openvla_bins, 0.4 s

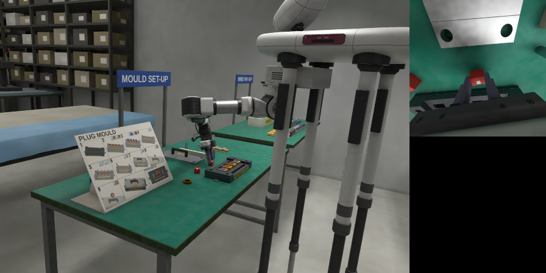R 33 135 1647, 19 97 13, 33 -19 92, 29. Base. Camera 523, 6 -97 -22

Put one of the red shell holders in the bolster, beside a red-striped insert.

135 101 118 128 133 129 3 128 128 128
